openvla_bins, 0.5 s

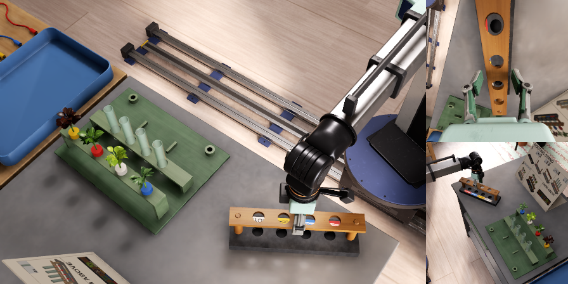R 194 171 1139, 5 56 83, -9 83 -55, 58. Base. Camera 1164, -5 -56 -83

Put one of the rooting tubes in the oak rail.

77 82 112 128 201 211 116 128 128 128
